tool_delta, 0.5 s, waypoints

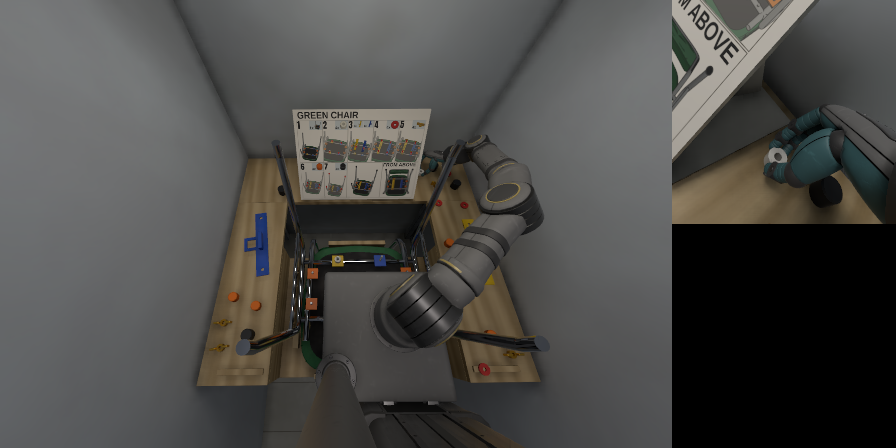R 326 665 580, -25 96 -12, -41 1 91, 14, tips 12 25 105, 21 49 106, 6 53 105. Base. Head 0 62. Camera 842, 0 88 47, 100 0 0

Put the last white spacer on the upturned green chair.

R559478305501503491487t502514496i498491497m500495498 B500500500
